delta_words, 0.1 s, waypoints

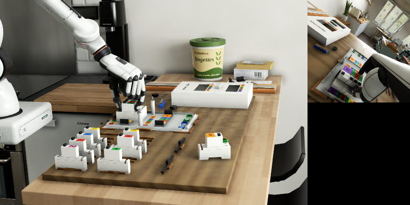R -105 464 1755, -1 100 3, 97 1 -26, 23, tips 19 35 176, 21 95 177, 10 64 89, -14 61 80, -31 59 72. Base. Camera 544, -1 25 97, 100 4 0

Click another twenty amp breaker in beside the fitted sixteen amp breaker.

R left 4 down 7 near 2 tipaway 0 close 16t504525494i503478495m500500500r499500500l501500500 B500500501
